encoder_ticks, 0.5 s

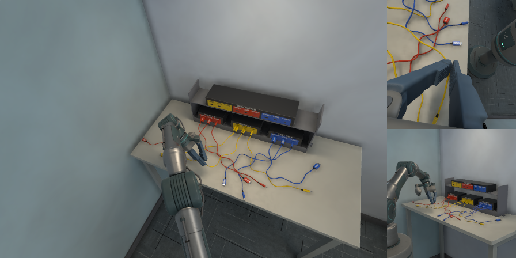R joints -37 58 53 -26 99 -39, 586 282 83, -12 -63 -77, -98 19 0, 2. Torso joints 26. Base. Camera 151 27 945, 54 34 -77, 38 -91 -13
1630,2706,2654,1756,3178,1601,2,26,0,0,2048

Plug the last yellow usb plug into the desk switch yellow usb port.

1650,2688,2768,1750,3082,1627,0,26,0,0,2048
